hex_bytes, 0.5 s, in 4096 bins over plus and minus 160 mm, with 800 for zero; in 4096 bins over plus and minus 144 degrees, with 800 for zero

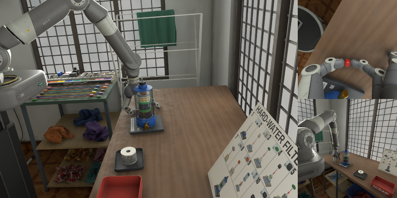R -110 593 1261, 1 100 0, 86 -1 51, 13, tips 0 -20 157, 30 118 162, 0 17 160, -30 118 162. Base. Camera 1437, -3 38 92, 100 8 0

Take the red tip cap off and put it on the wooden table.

7FF7FA6C5802803808A808006F68168008617B18008CC7FE8008607B2800800800
